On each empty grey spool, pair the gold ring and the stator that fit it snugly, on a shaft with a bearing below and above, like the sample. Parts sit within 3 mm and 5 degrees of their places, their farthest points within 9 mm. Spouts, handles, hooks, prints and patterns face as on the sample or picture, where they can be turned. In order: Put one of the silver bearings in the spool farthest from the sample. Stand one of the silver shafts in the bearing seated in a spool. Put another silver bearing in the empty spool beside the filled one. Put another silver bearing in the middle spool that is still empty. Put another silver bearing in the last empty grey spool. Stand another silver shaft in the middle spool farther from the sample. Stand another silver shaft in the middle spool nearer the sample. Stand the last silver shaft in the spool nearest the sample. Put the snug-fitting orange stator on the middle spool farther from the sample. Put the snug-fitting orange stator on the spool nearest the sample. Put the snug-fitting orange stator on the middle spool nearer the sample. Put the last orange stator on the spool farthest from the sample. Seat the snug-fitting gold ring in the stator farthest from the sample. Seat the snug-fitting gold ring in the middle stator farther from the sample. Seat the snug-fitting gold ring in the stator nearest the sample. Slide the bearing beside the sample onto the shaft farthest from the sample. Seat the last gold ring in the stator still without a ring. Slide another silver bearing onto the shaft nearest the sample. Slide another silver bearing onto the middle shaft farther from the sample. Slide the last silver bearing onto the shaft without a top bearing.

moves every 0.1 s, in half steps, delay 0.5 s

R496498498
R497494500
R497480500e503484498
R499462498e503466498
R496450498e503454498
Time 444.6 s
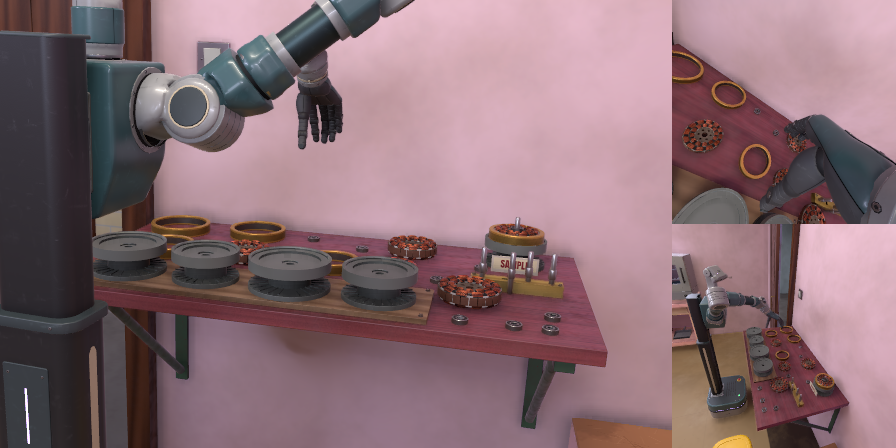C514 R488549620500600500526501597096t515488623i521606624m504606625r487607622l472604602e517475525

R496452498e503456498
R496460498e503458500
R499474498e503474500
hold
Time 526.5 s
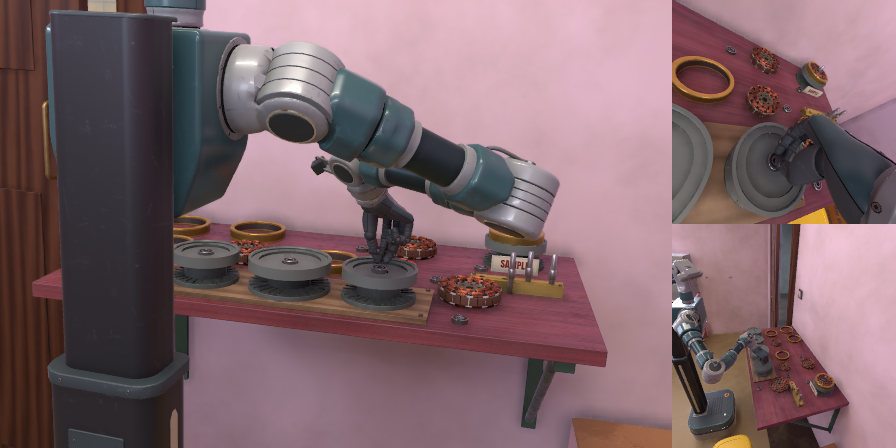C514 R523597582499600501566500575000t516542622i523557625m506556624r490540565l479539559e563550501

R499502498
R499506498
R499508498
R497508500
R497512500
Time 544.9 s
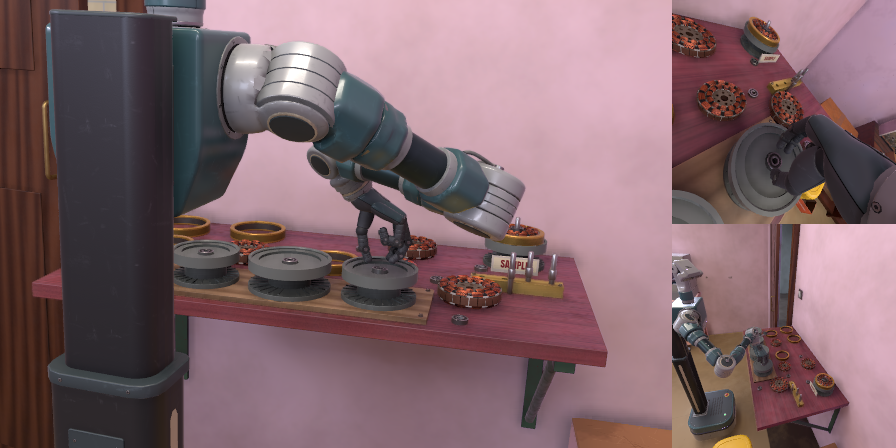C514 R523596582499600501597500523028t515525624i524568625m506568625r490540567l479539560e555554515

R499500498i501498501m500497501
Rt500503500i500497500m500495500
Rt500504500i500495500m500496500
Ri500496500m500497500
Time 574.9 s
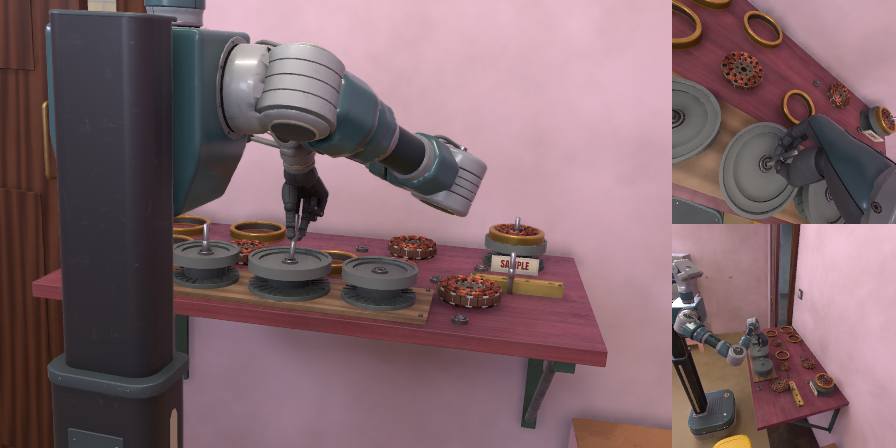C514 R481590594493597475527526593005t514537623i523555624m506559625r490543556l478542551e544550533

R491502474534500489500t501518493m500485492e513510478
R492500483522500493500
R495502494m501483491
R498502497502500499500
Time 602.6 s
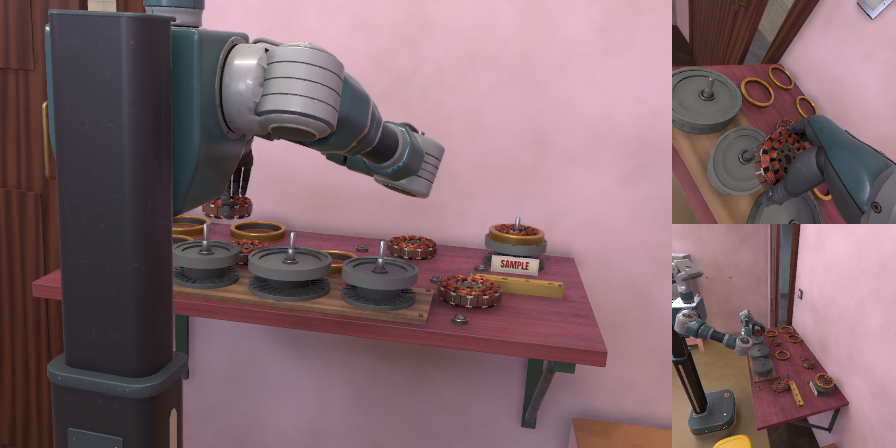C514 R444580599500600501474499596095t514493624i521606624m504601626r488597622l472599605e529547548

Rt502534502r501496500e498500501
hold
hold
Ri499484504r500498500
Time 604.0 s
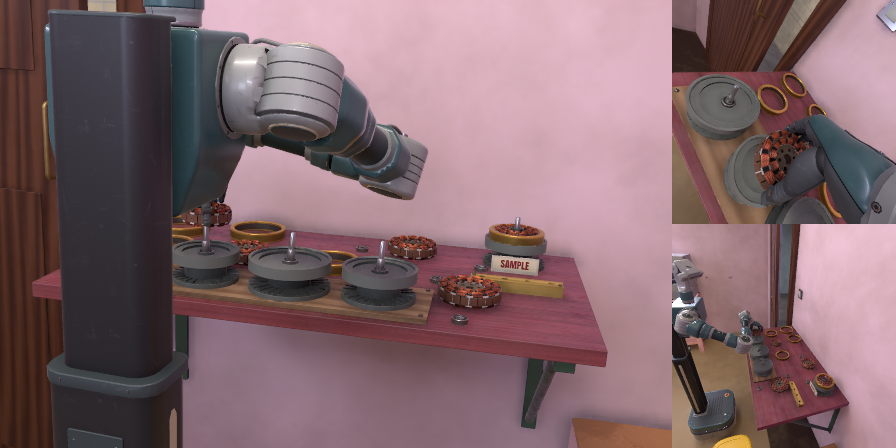C514 R437585599499600500468500595094t515493624i520605624m504601626r488597622l472599605e524550549

hold
R498508497t499534502r501498501
R498520497
R498524497i500485503r501496501
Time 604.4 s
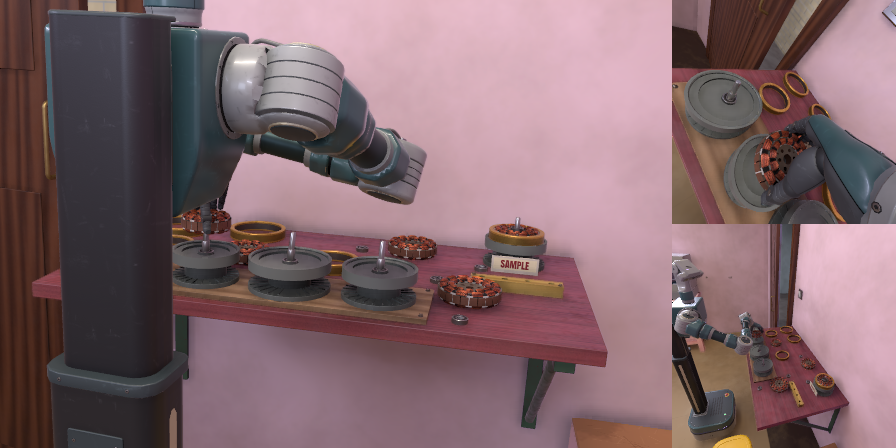C514 R437588599500600501467499595094t515493624i520605624m504601626r488597622l472599605e524551549

R499520498
R499518498
R499518498
R496516498
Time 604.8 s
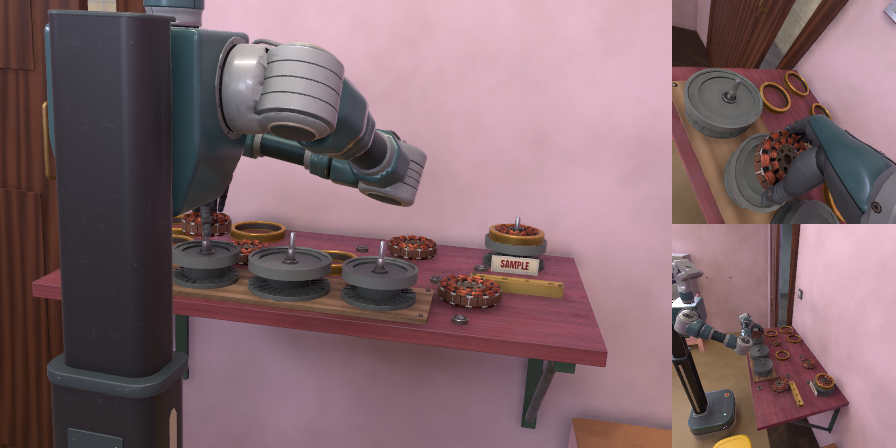C514 R437590599500600501467499595094t515494624i520605624m504601626r488598622l472599605e524552548

R499518498
R499526498
R500530500
R500518500
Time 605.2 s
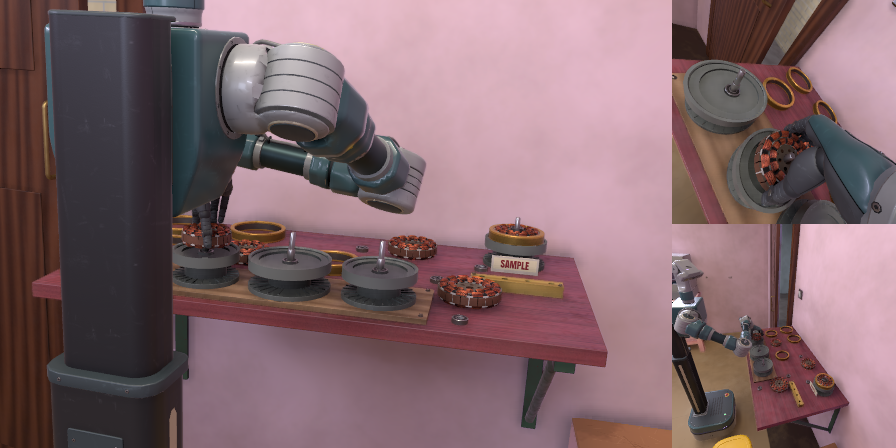C514 R437595599499600501467499595095t515493624i521605624m504601626r488597622l472599605e524554547

hold
R500506497i498486503
hold
hold
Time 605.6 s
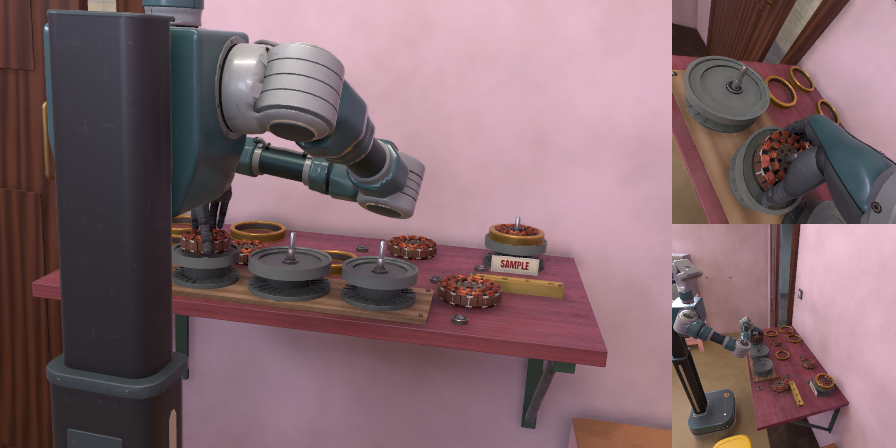C514 R437599599499600501467499595095t514493624i521605624m504601626r488597622l472599605e523556546

R500502497
Rt501526503i499490503m500493500r500498500e502492503
Rt500508502i500497501m500498500r500499500
Rt500499500i500501500m500501500r500501500
R499502498i500502499m500501500r500501500l500501499
Rt499498499i500502499m500502500r500502500l500502499
Rt499500500i500503499m500502500r500503500l500503499
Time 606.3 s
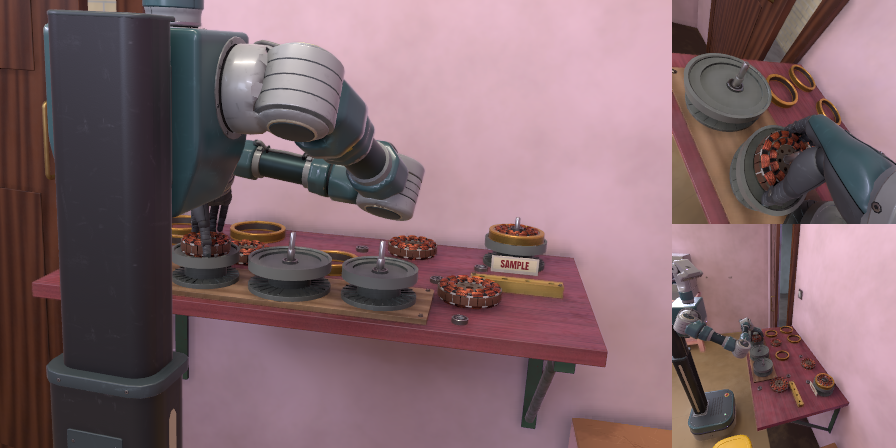C514 R437599599499600501467499594095t514493624i521605624m504601626r488597622l472599605e524556546

Rt499497498i500507496m500507498r500508499l500505497
Rt500491496i500510494m500512496r500512497l501505497
Rt500490495i500510494m500513495l500506496
Rt500490495i500506497m500515494r500506497
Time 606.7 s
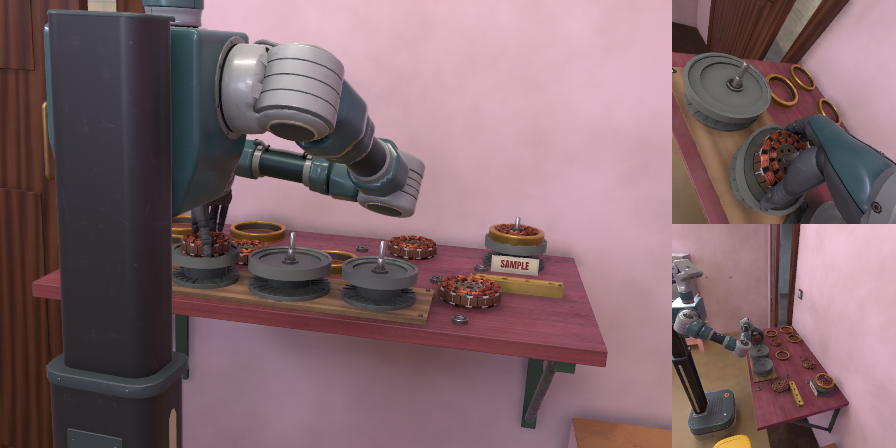C514 R437599599500600501467499594096t515489623i521607624m504602626r488599622l472600604e524555546

Rt500498499i500502499m500515495l499504498
Rt500502501m500515495
Rm500515496r500501500l499504498
Rm500505499l500502498
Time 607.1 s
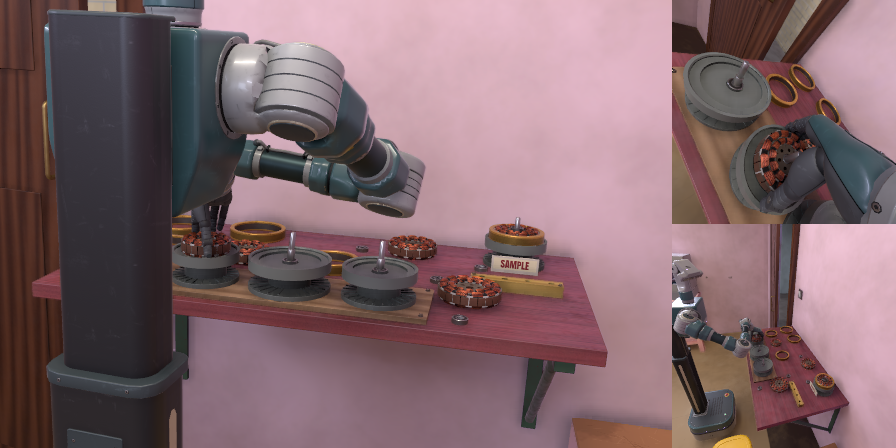C514 R437599598500600501467499595096t515482620i521612621m504605624r488610620l473605602e524555546

Rm500494503
Ri500502498m500491503l500502498
Rm500494502
Rm500497501
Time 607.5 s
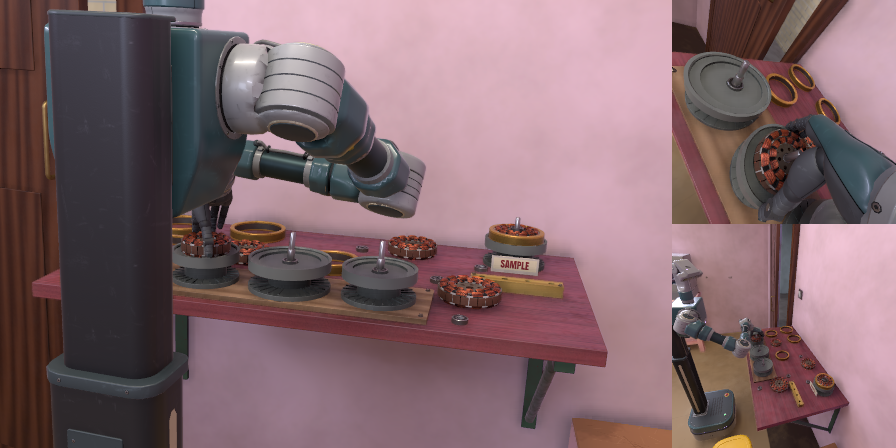C514 R437599599500600501468499595096t515481620i521612622m504620619r488612618l472608600e524556546

hold
R499500498
hold
R499502498
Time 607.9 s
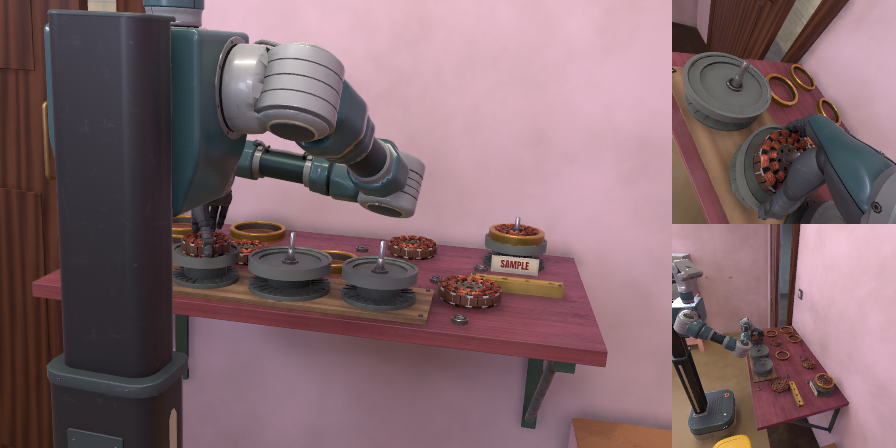C514 R437599599500600501467499595096t515482620i521611622m504613622r488613619l473607600e524555546

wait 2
Ri501505497
R498488501i501505496
R498468501i501506496
R504450519500502500500t500496498i500507495m500504498r500504497l499506496
R515448546500504500500t502493496i500505496m500507496r500507495l500506496
R528458577m500506496
R533478593500506500500t500497497i500500499l500505496
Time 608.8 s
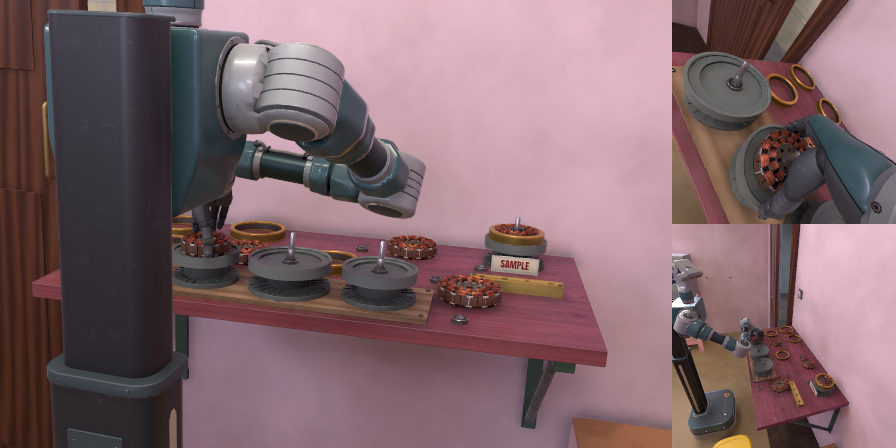C514 R437599599500600501467499595096t515482620i521613621m504612622r488613619l473607600e524555546

R534496602500506500500e486476518
R536506603500506500500
R535522596500506500500
R530542583502506499500
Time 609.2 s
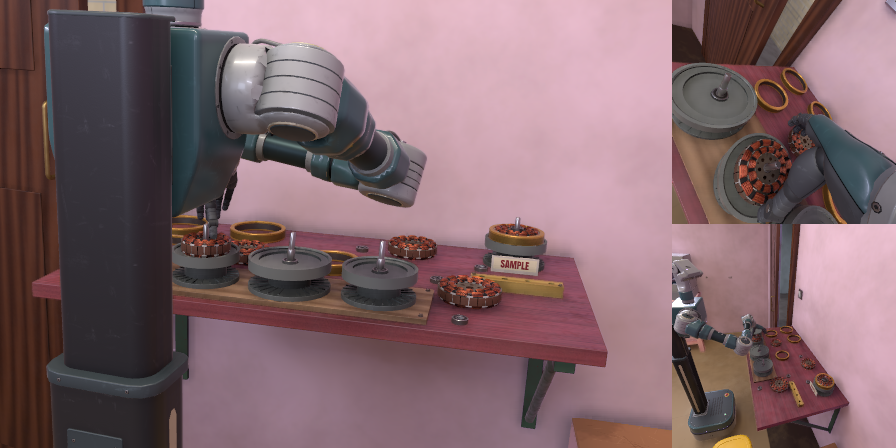C514 R440589608500600501469499595096t516476617i521619616m504618619r488619614l472612596e524550549

R523558563
R515558544503502500500
R508548527503502500500
R504534515
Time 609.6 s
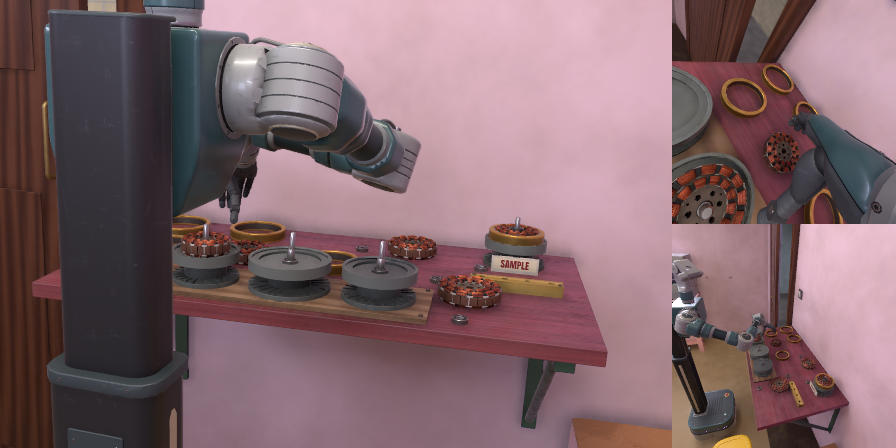C514 R448590629500600500473500596096t515476615i521618616m504619618r488620614l472616594e520546553

R499520506
hold
hold
hold
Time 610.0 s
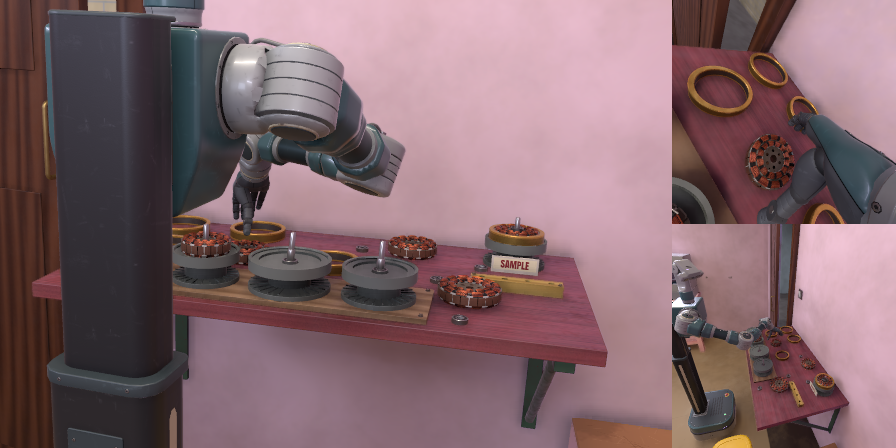C514 R452601640500600500475500597096t515476615i521618616m504619618r488620614l472616594e514549554

R499500498
hold
hold
hold
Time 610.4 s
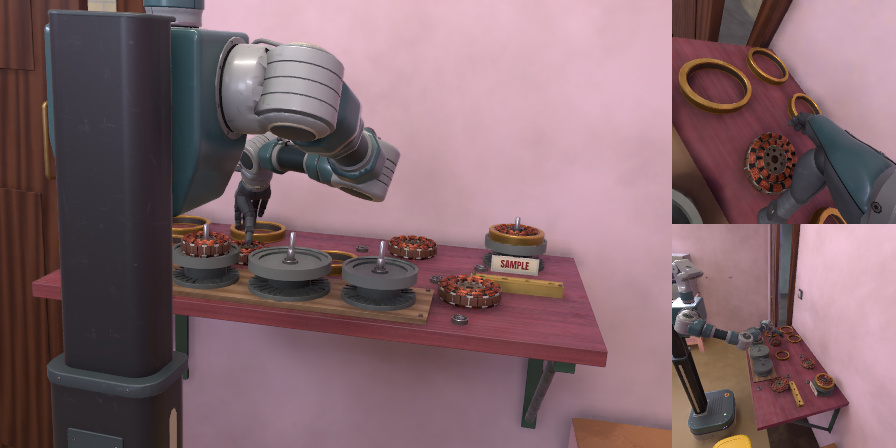C514 R452604641500600501476499597096t515476615i521618616m504619618r488620614l472616594e513550554

R498524497500502500500
R498548497e484514499
R498554497497502500500
R500538500t500501501i500499501m500497502r500497502l500497502
R499526498t500504503i500497503m500495503r500495503l500495504
R498514497i500496503m500495503r500495503
R498504497t500504502i500495503m500495503r500496503l500495504
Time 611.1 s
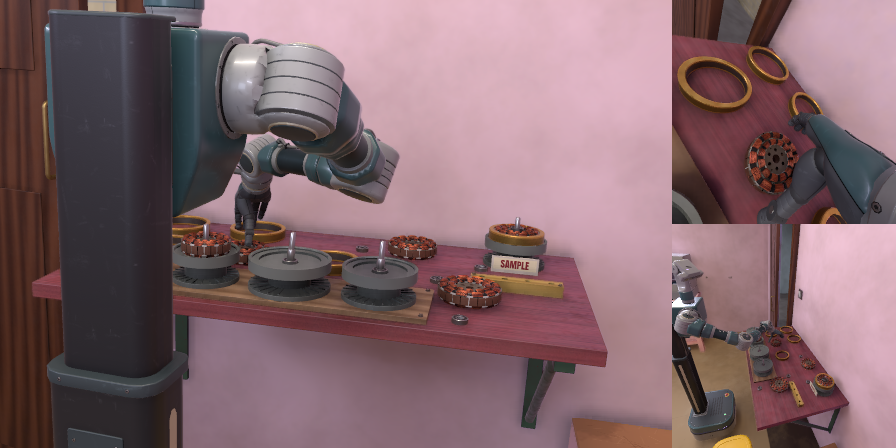C514 R452609640500600501476499597096t515476615i521618616m504619618r488620614l472616594e512552553

R499502498t500502501i500497501m500500499r500496503l500495504
Rt500502501i500499500m500501499r500496503l500495504
Rt500502501m500501499r500495503l500495503
Rt500502502i500501500r500494503l500495503
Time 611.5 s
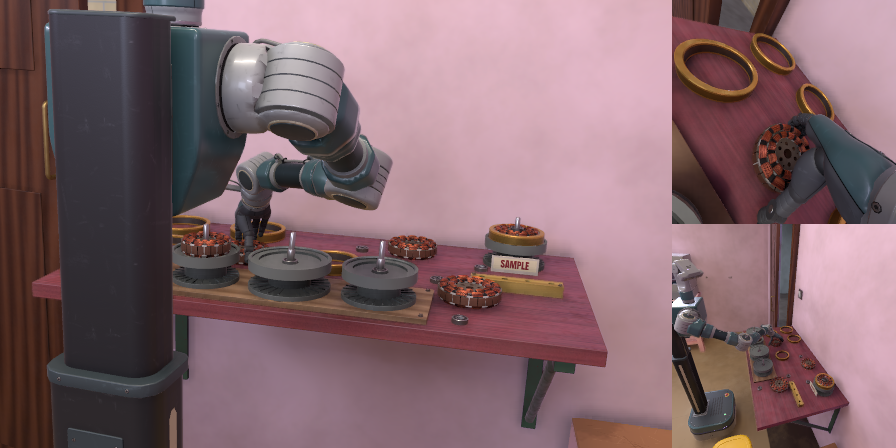C514 R452615641500600500477500597096t515478618i521616618m504616620r488615616l472611597e510554553

Rr500499500
Rt500504503l500499501
Rt500506503
Rt500507503l500499500
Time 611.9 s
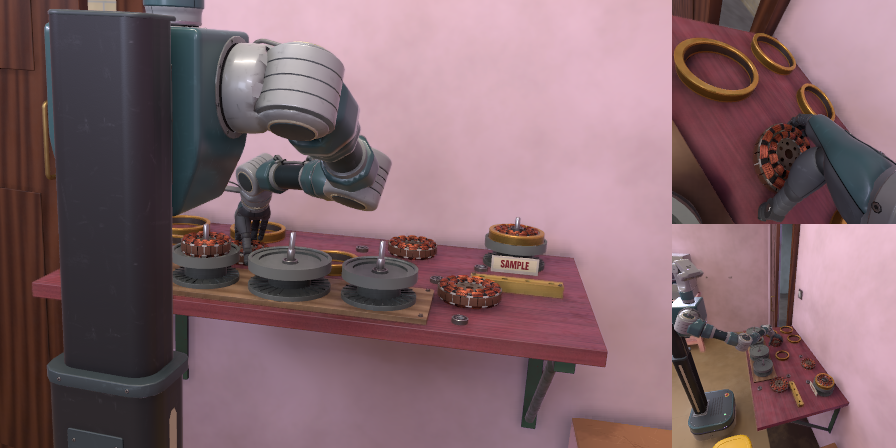C514 R452615641500600500477500597096t515481619i522616618m504616620r488611620l472605602e510554553

Rt500507502l500497501
Rl500499500
Rl500502499
Rt500499500l500503499
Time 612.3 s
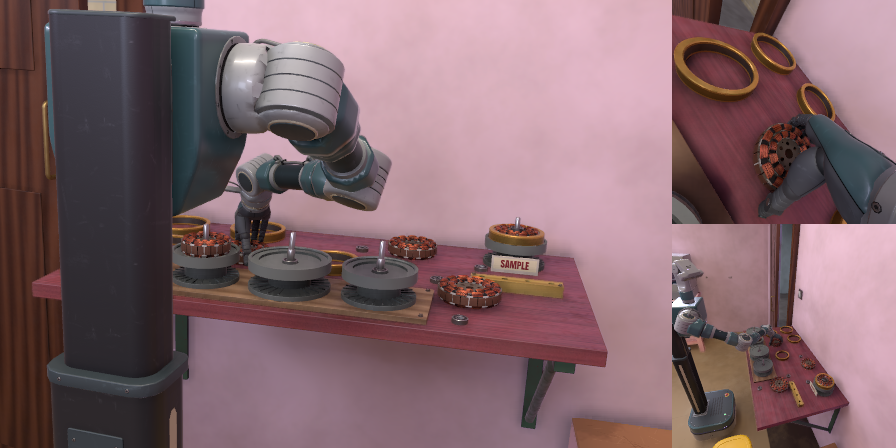C514 R452615641500600500477500597096t515485622i522617618m504616620r488611619l472603603e510554553

Rt500499500
hold
Rt500502501l500498501
Rt500504501l500497502
Rt500506501
Rt500503500i499497501l500502499
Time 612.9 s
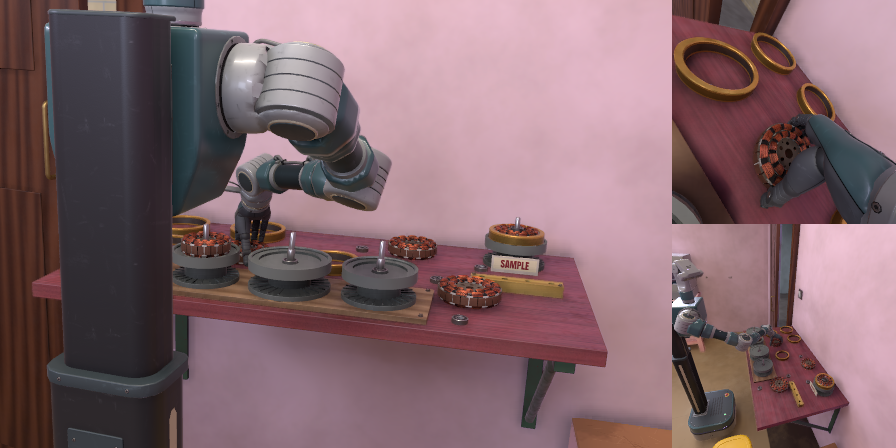C514 R452615641500600500477500597096t515491624i522617618m504616620r488611619l472603603e510554553

Rt500511502i499491503m500497501r500498501l500506496
Rt500523503i499485506m500493502r500496501l500506496
Rt501534502i499482506m500491502r500494502
Rr500494502
Ri499482505
Rm500491501r501493502
R499496498t500531501
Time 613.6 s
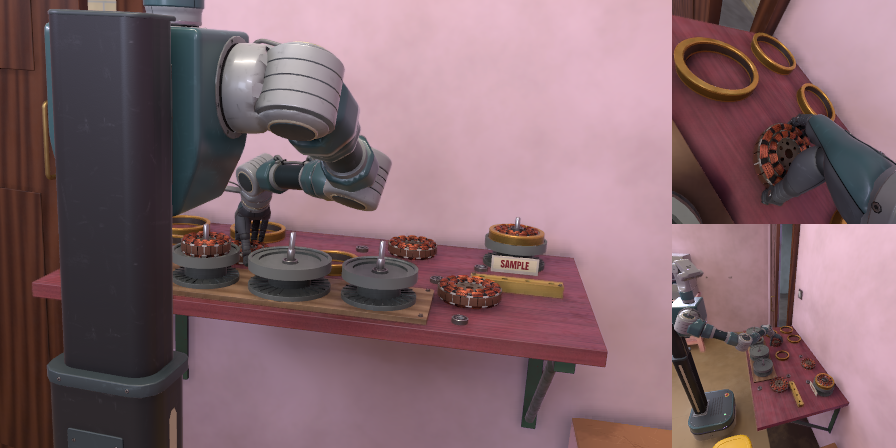C514 R452615641500600500477500597096t515496625i521614619m504615620r487611620l472604602e510554553

R499494498
R499490498
R498486497
R496482498
R496476498
R497468500
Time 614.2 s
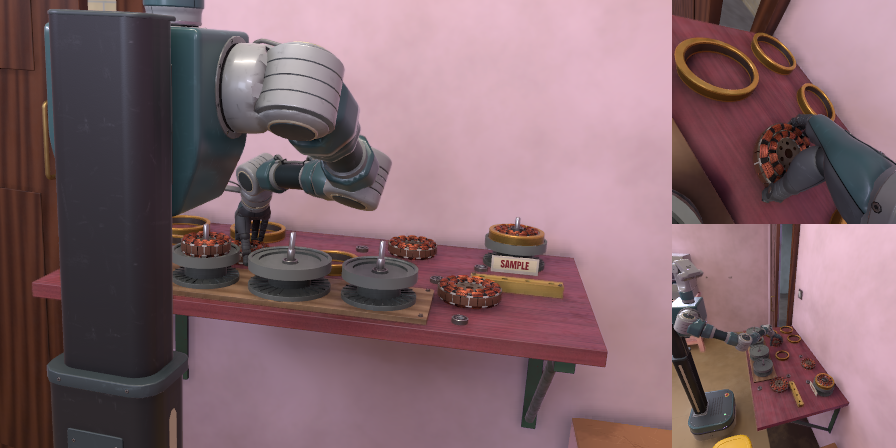C514 R452615641500600500477500597096t516497625i521614619m504614620r487610620l472604602e510554553

R500462497
R506454491
R514442485502502499500
R530438473502504499500
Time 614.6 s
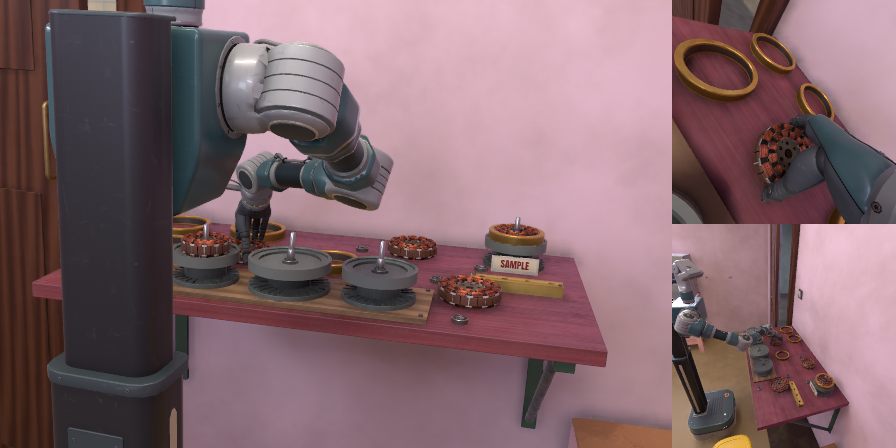C514 R452613640500600499477500597096t516497625i521614619m504614620r487610620l472604602e511554553

R543444460501506502500t498532501i500483505m500491502e562482483
R554456449500506500500e572486473
R559456445500506500500e570490467
R561460444500506500500e569490463
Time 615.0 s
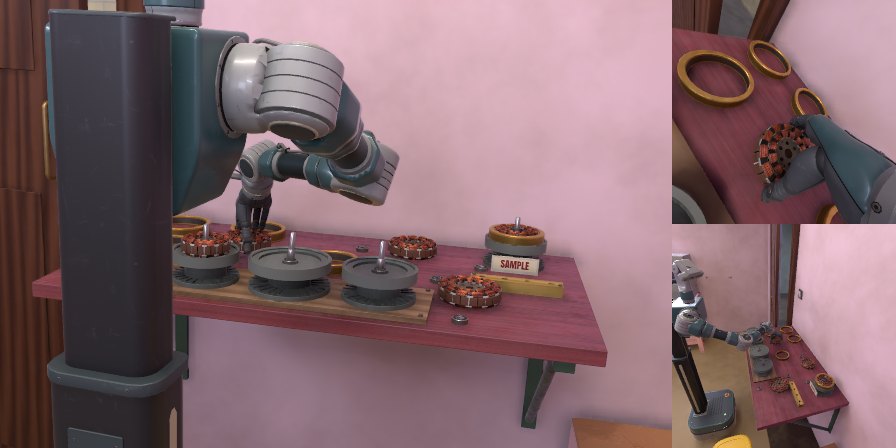C514 R454605639500600500477500597096t516497625i521614619m504614620r487610620l472604602e515551553

R562462443500506500500e569486458
R562464443500506500500e566486455
R562464443500508500500e562486453
R564470442499508498500e560486450
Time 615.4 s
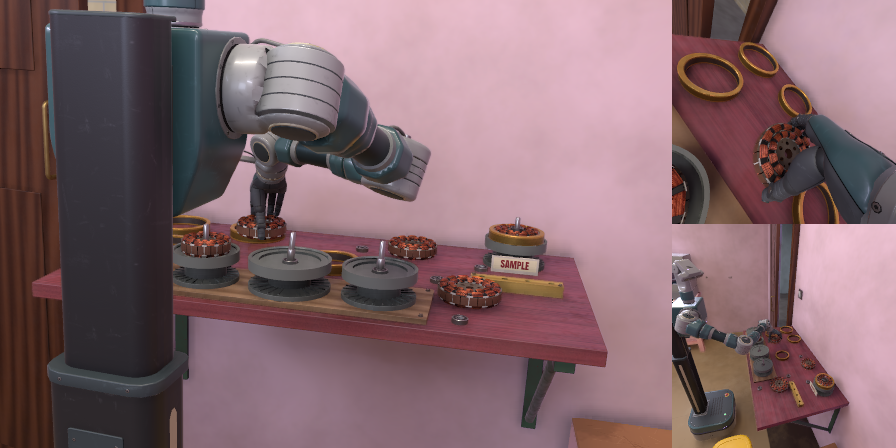C514 R464596630500600500481500598096t515497625i521614619m504614620r487610620l472604602e529549547

R564470442499506498500e559484445
R564474442500506500500e557480442
R563476440500508500500
R564476439499508498500
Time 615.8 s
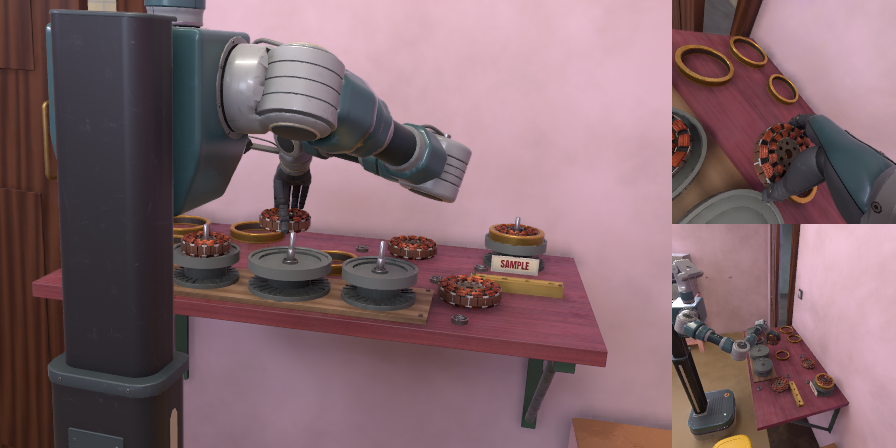C514 R477590618499600501486499599096t515497625i521614619m504614620r487610620l472604602e543546537

R564476439499506498500
R564476442500506500500
R562478443500506500500
R557480447500506500500
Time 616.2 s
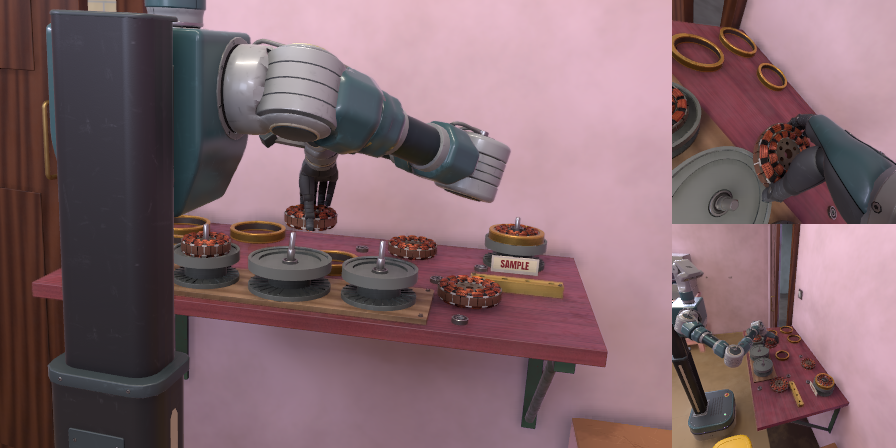C514 R491585607499600501491499600096t515497625i522614619m504614620r487610620l472605602e555543525

R554484449499506498500
R547488457500506500500
R543490460502506499500
R536494465
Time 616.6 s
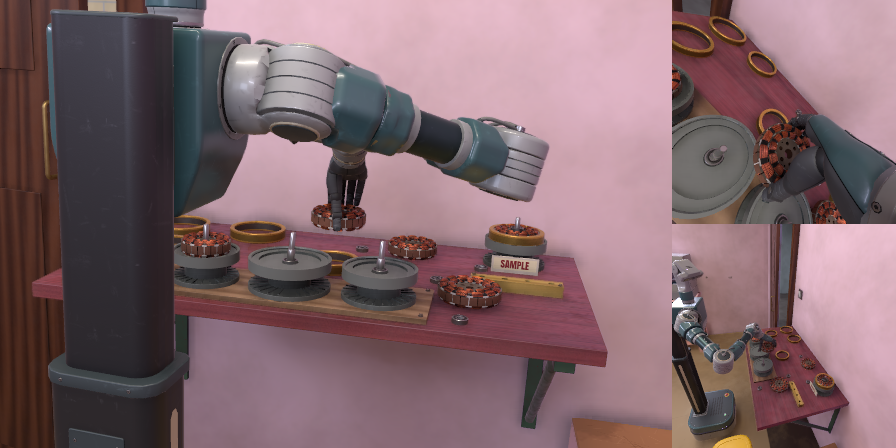C514 R505582595499600500496500600096t515497625i522613619m504614620r487610620l472605602e564539510

R530498470499504498500
R523502478t499531501i499485505m501491502
R517504482
R510502487502502499500
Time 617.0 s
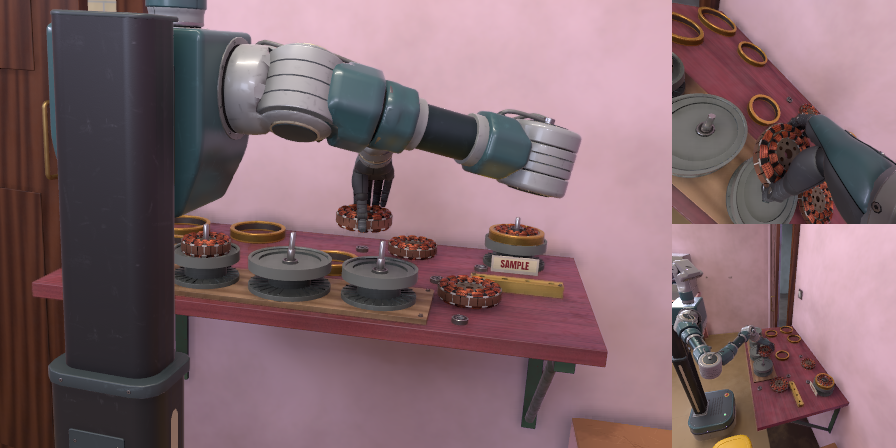C514 R516580585499600500500500600096t515497625i522613619m504614620r487610620l472605602e570535497

R506500491
hold
hold
hold
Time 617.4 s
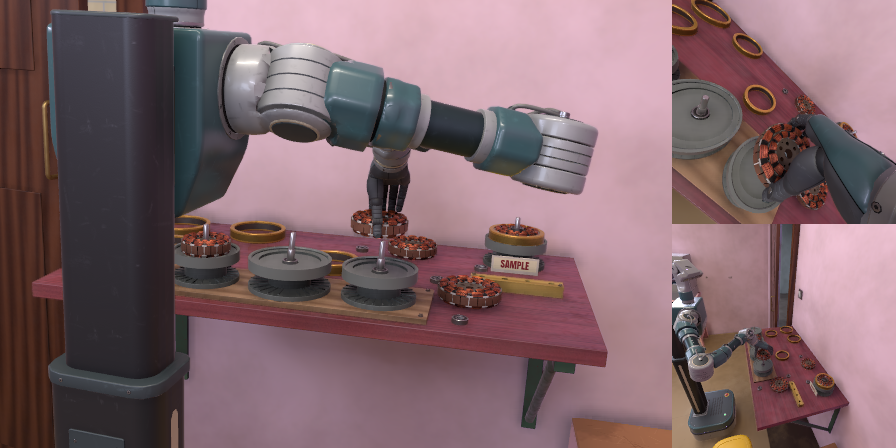C514 R521581580499600500502500600096t515497625i521614619m504614620r487610620l472605602e571532489

R496494498
hold
hold
hold
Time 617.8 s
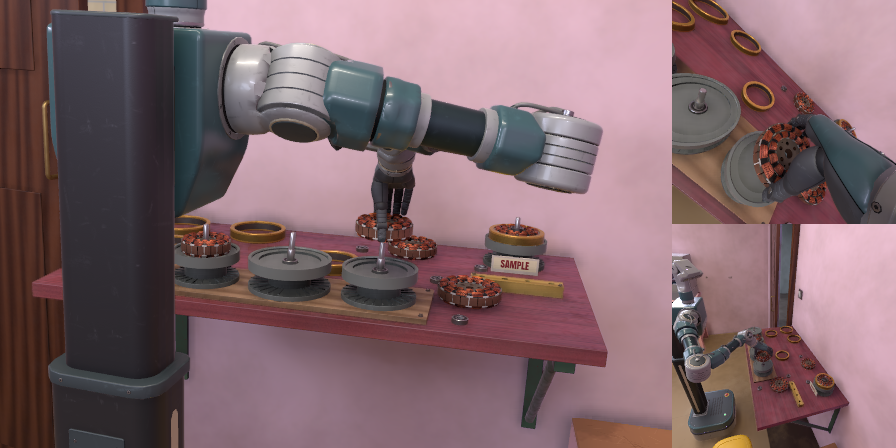C514 R522582580500600500503500600096t515497625i521614619m504614620r487610620l472605602e571532488

R496506498e500496500
R494518499
R494518499
R497512500
R499508498
R498508497
Rm500490502r502493502
hold
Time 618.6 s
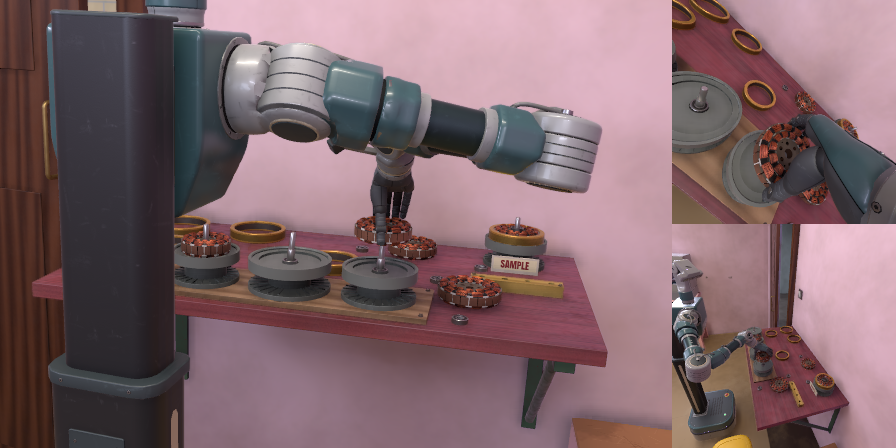C514 R522585580500600500503500600096t515497625i521614619m504614620r487610620l472606601e571532488

hold
hold
hold
hold
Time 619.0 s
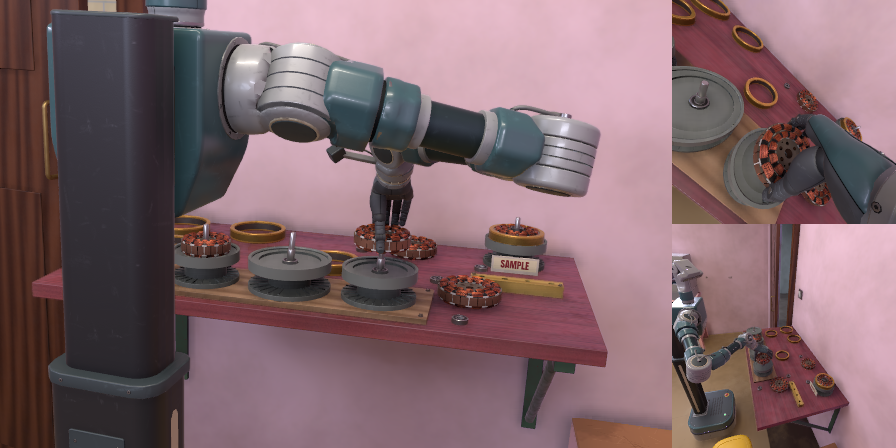C514 R522588579500600500503500600096t515497625i521614619m504614620r487610620l472606601e571533488

R497492500
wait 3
R496506495
R495518494
R496524495
R496520498
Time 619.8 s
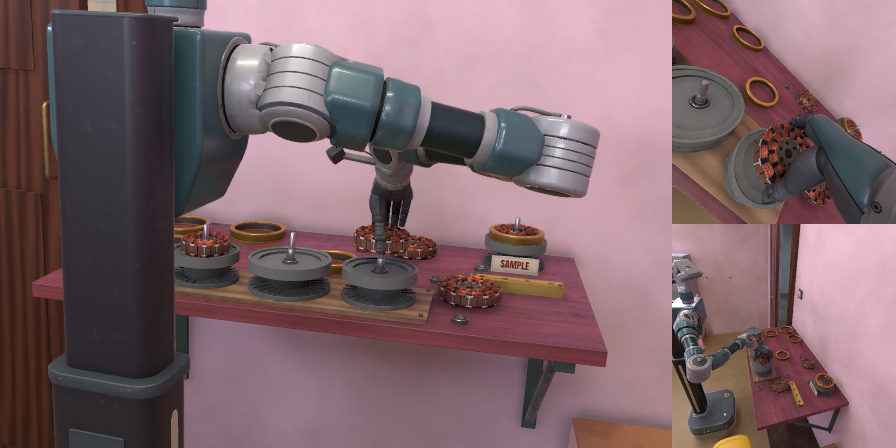C514 R522588580500600500503500600096t515497625i521614619m504614620r488610620l472606601e571533488

R496516498
R496514498
R499516498
R499516498
R498522497
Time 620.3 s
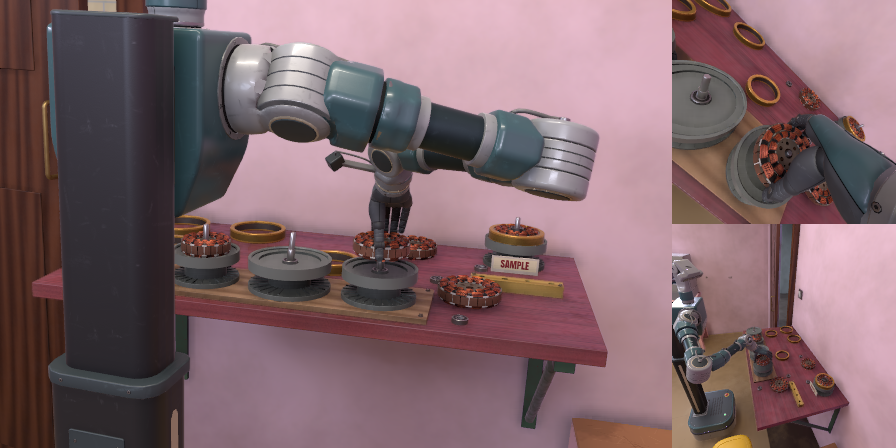C514 R522592579499600500503500600096t515497625i521614619m504614620r488610620l472606601e571535488

R496524498
R496516498
hold
hold
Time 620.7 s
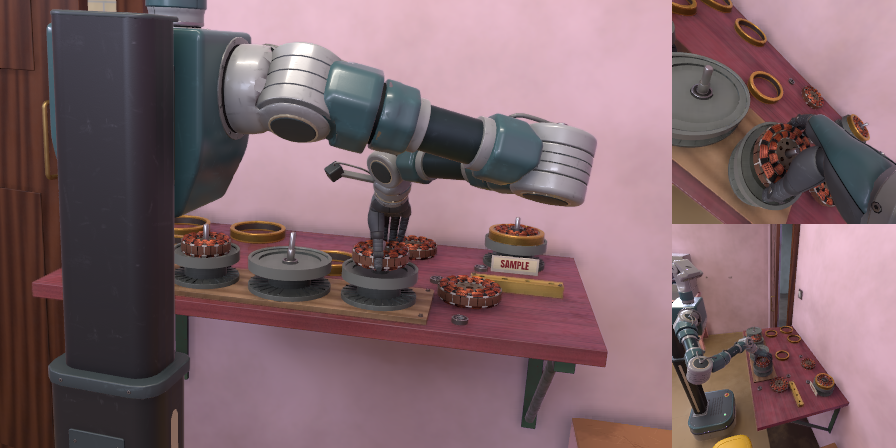C514 R522596579500600501503499600096t515498625i521614619m504614620r488610620l472606601e570536488

R498506497t500522502i499489504m500492502r501494502
Rt500507501i500496502m500497501r500498501l500501500
Rt500499500i500501500m500501500r500501500
Ri500501499m500501499r500501499l500501499
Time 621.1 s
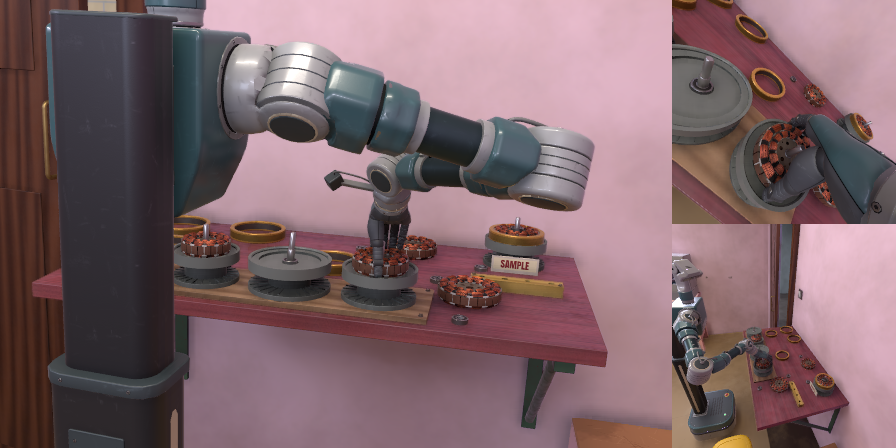C514 R522599579500600500503500600096t515498625i521614619m504614620r487610620l472606601e570537489

Rt500498500i500501499m500502498r501502498l500502498
Rt500497499i500502498m500502497r501502498l500503498
Rt501491498i500505496m500506496r501504497l500507495
Rt501477491i500508494m500508494r500508495l500507495
Rt500474488i500505496m500505496r500505497
Rt498471485i500501499m500501499r500502499
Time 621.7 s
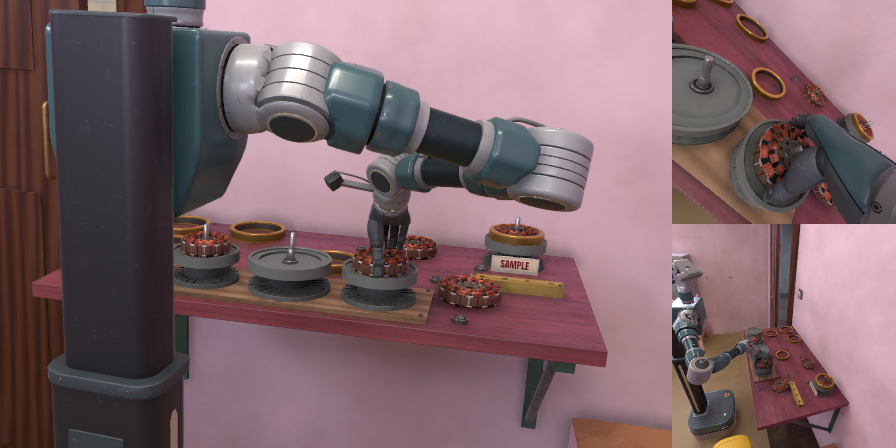C514 R521599579500600500503500600096t514498625i521616618m504616620r487612619l472607601e570538489

Rt501470484i499497503m500497503
Rt501469483i499496504m500496504
Rt502466481i500495503m500496503
Rt502463479i500496503m500496503
